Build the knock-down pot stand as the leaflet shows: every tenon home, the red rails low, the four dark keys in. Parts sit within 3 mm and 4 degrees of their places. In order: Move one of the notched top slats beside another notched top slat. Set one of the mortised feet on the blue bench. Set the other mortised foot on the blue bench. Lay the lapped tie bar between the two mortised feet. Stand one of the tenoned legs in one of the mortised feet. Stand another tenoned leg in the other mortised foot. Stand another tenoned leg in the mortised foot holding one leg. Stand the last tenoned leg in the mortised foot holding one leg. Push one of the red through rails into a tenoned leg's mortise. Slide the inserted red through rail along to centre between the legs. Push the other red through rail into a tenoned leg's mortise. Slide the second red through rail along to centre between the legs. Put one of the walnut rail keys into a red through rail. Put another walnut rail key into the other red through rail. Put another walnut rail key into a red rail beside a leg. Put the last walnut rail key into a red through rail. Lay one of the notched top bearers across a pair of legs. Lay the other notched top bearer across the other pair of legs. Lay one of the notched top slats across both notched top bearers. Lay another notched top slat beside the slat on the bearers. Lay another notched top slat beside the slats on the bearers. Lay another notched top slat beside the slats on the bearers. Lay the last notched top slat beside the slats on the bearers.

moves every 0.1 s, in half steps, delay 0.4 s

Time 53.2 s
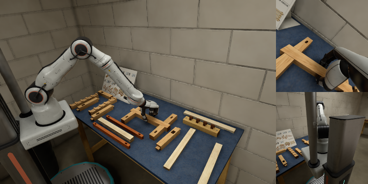C528 R504691502499600501569500572034t522539676i533594678m509595677r486561580l469559572e427542464

R498498500t503521495i499489497m499490497
Rt500504500i500498500m500498500
Rt500499500i500501500m500501500
R498500499t500499500i500502500m500502500
Rt500499499i500502499m500502499
Rt500498500i500502500m500502500
Rt500493500i500507500m500507500r500498503l501498503
Ri500506500m500506500r500498504l500498505
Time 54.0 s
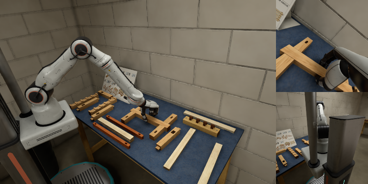C528 R504691502499600501569500572037t521537676i534595678m509595678r486561580l469559572e427542464

Rm500504500r500497509l501498508
Rr500499506l501498507
Rr500500505l501500504
Rr500500503l500500502
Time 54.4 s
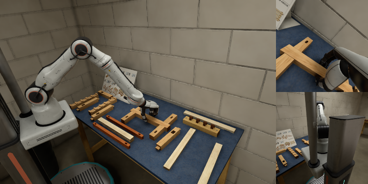C528 R504691502499600501569500572044t521534676i534599678m509599677r486561580l469559573e427542464

Rr500500503l500500503
Rr500500503
Rr500499502l501500502
R498488500r500499502l501499501
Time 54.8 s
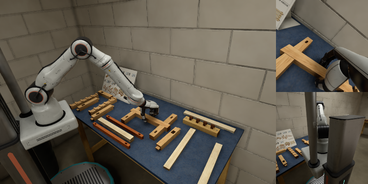C528 R504691502499600501569500572052t521530676i534603678m509603677r486559589l469556581e427542464

R498466500
R489448505500496500500
R469440518499490502500
R446448533499482504500
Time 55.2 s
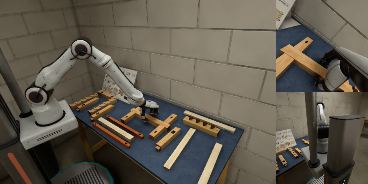C528 R504691502499600501569500572052t521530676i534603678m509603677r486558593l469556584e427542464

R425462546499474506500
R411476552498470509500
R408486554498468509500
R408490554500468508500
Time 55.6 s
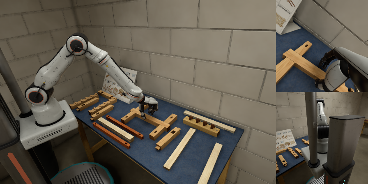C528 R502682503499600501567500574052t521530676i534603678m509603677r486557594l470555585e422536464

R406492555500468508500
R406494553500468508500
R407496551500470510500
R406496553502468510500
